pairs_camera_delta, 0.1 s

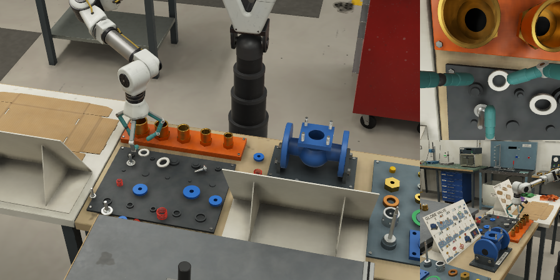R -240 24 2181, 0 77 64, 78 40 -48, 48, tips 0 -30 168, 27 16 168, -27 15 167. Base. Camera 1445, -2 -76 -65

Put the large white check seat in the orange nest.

position x=+0 y=+5 z=+4 rotation rx=+0.0 ry=+0.0 rz=+0.1 grip=+1 thumb thumb_x=+0 thumb_y=+0 thumb_z=+0 index index_x=+0 index_y=+0 index_z=+0 middle middle_x=+0 middle_y=+0 middle_z=+0 | base forward=+0 left=+0 turn_left=+0.0
